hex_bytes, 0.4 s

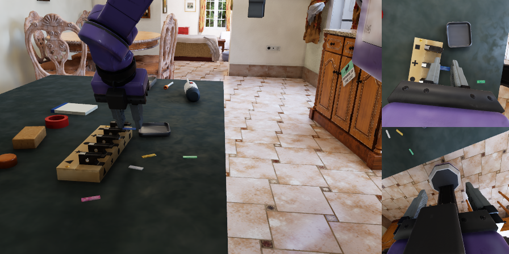R 140 2 744, 0 100 0, 23 0 97, 94. L -123 223 658, 5 87 49, 100 0 -9, 27. Camera 284, 1 34 94, 100 -2 0

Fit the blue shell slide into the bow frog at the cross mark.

8008008008008008000007F27F281D800800800BDA
